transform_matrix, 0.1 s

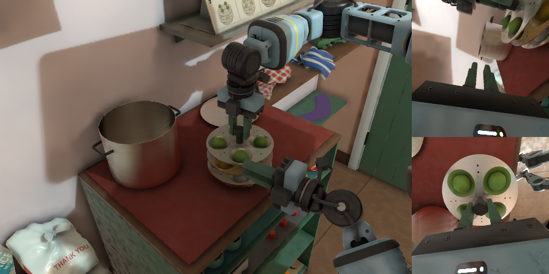R 475 -229 150, 0 0 -100, -95 31 0, 30. L 413 -59 181, 95 -31 -1, -1 1 -100, 16. Base. Camera 304 495 699, 28 -75 -60, -95 -32 -4
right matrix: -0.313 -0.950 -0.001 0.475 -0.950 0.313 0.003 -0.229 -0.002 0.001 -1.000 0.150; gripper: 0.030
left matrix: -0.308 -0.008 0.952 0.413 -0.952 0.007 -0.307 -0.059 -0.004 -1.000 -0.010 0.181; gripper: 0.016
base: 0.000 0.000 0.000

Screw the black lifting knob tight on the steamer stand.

right matrix: -0.312 -0.950 0.000 0.475 -0.950 0.312 0.003 -0.229 -0.003 0.001 -1.000 0.151; gripper: 0.041
left matrix: -0.308 -0.008 0.951 0.413 -0.952 0.007 -0.307 -0.059 -0.004 -1.000 -0.010 0.181
